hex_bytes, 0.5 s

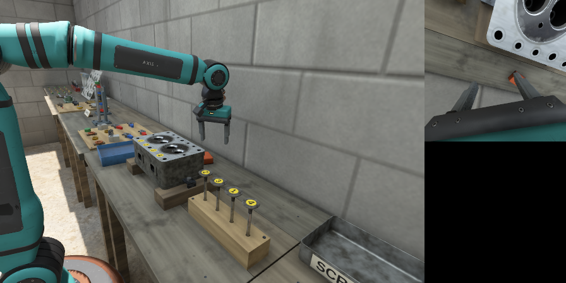R 15 275 772, 6 99 16, -94 0 34, 78. Camera 1233, 1 35 94, 100 -3 0

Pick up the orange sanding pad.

56B9A1A056F66933DC4A7
